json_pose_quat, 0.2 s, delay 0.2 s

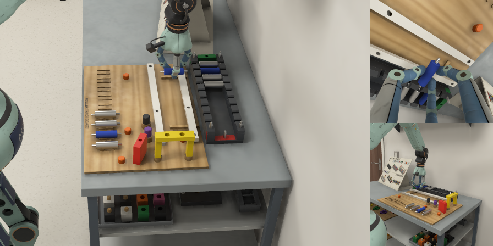R 537 182 939, -1 10 -100, -2 100 10, 22, tips 0 -22 147, 15 9 145, -15 9 145. Base. Camera 340 -1303 1951, 13 77 -63, 99 -11 6
{"arm": {"position": [0.537, 0.182, 0.939], "rotation": [0.007, 0.008, -0.999, -0.048], "gripper": 0.022, "thumb": [0.000, -0.022, 0.147], "index": [0.015, 0.009, 0.145], "middle": [-0.015, 0.009, 0.145]}, "base": [0.000, 0.000, 0.000]}

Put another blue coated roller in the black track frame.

{"arm": {"position": [0.634, 0.136, 0.938], "rotation": [0.002, 0.006, -0.998, -0.068], "gripper": 0.007, "thumb": [0.000, -0.011, 0.143], "index": [0.014, 0.003, 0.143], "middle": [-0.015, 0.002, 0.144]}}
